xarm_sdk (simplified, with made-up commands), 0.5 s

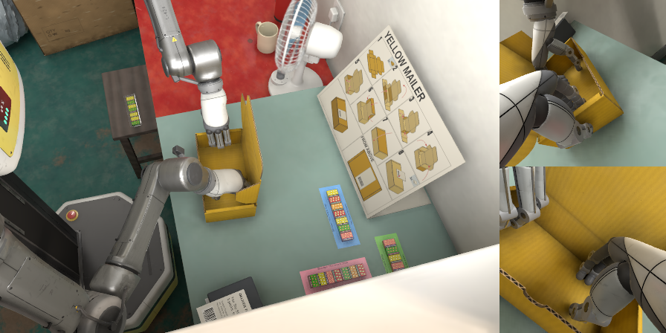R 494 -76 799, -2 1 -100, 100 5 -2, 38, tips 14 23 134, 25 77 135, 6 78 135, -11 79 131. L 498 91 822, 10 -1 -99, 4 100 0, 11, tips 17 -43 133, 25 -70 134, 7 -71 134, -11 -72 131. Base. Camera 411 -518 1823, 14 44 -89, 97 -23 4
right.set_servo_cartesian([494.1, -76.3, 798.6, -179.1, -0.7, 93.1])
right.set_gripper_position(314)
right.move_thumb(14.0, 22.8, 134.0)
right.move_index(24.7, 77.0, 135.1)
right.move_middle(6.2, 77.7, 134.8)
right.move_ring(-11.1, 79.1, 131.5)
left.set_servo_cartesian([497.8, 91.0, 822.2, -179.8, 6.0, 177.6])
left.set_gripper_position(94)
left.move_thumb(17.4, -42.8, 133.0)
left.move_index(25.2, -69.8, 134.4)
left.move_middle(6.7, -71.2, 134.4)
left.move_ring(-11.3, -72.3, 130.6)
base.move(0.0, 0.0, 0.0)

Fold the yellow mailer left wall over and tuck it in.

right.set_servo_cartesian([492.0, -77.2, 788.6, -177.3, -0.3, 93.3])
right.set_gripper_position(346)
right.move_thumb(14.2, 22.7, 134.0)
right.move_index(25.7, 79.7, 136.0)
right.move_middle(7.2, 82.5, 136.7)
right.move_ring(-11.1, 78.9, 131.4)
left.set_servo_cartesian([504.6, 109.0, 885.9, -177.8, 3.8, 192.1])
left.set_gripper_position(356)
left.move_thumb(14.0, -22.4, 134.0)
left.move_index(25.2, -81.7, 135.2)
left.move_middle(6.7, -81.2, 135.2)
left.move_ring(-11.4, -82.4, 130.8)
base.move(0.1, -0.1, 0.0)
